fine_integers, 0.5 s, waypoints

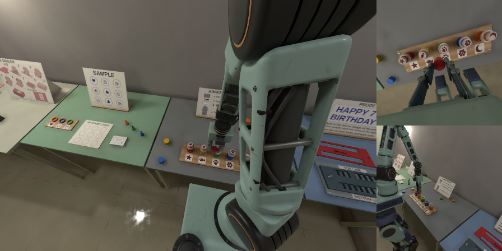R 317 73 148, 1 -1 -100, 1 -100 1, 34. Base. Camera -9 149 772, 57 11 -81, 19 -98 0
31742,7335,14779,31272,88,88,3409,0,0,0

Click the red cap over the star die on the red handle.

34184,18377,14337,31443,82,55,138,-5,0,0
